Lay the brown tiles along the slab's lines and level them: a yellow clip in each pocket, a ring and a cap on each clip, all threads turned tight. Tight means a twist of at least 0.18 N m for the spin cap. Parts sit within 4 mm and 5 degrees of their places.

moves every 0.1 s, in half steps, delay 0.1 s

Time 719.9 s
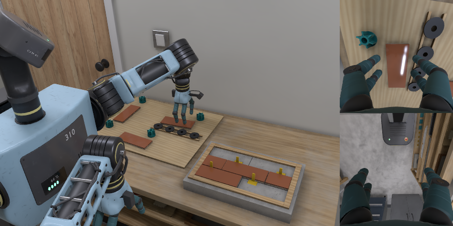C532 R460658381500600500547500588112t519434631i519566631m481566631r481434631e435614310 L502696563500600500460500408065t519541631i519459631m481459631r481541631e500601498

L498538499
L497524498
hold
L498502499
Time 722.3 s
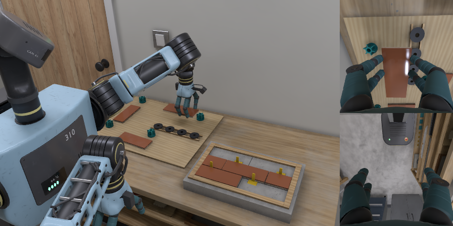C532 R460658381500600500547500588112t519434631i519566631m481566631r481434631e435614310 L506686557501600500449501414052t519535631i519466631m481466631r481534631e502594490

L560496421499590502500e507472448
L559498419500590500500e503474451
L558496420500590500500e501474454
L558496420500590500500e500478456
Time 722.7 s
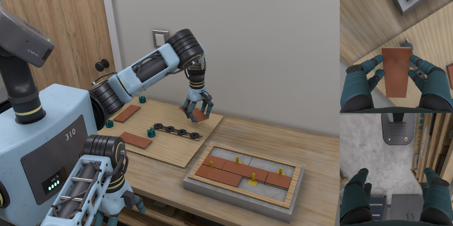C532 R460658381500600500547500588112t519434631i519566631m481566631r481434631e435614310 L518685543500600500410500457052t519535631i519466631m481466631r481534631e503588481

L558496420500588500500e498480460
L559498419500588500500e499484462
L559498419500588500500e497484466
L559496419500590500500
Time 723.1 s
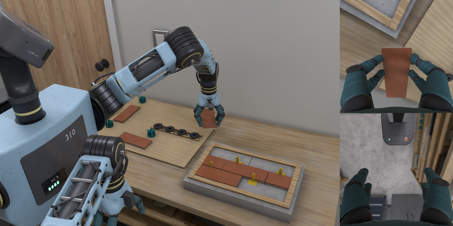C532 R460658381500600500547500588112t519434631i519566631m481566631r481434631e435614310 L528685530500600500400500507052t519535631i519466631m481466631r481534631e503584474

L558496420498590499500
L560496421498588499500
L560496421498588499500e507508460
L560496421500588500500e511518449
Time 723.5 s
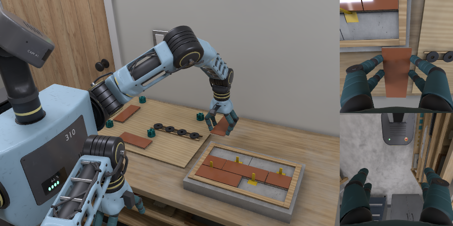C532 R460658381500600500547500588112t519434631i519566631m481566631r481434631e435614310 L538685516500600500417500556052t519535631i519466631m481466631r481534631e502582469

L558496420500588500500e513524445
L557496418500588500500e513528445
L558496420500590500500e512532444
L559496419498590499500e511534446
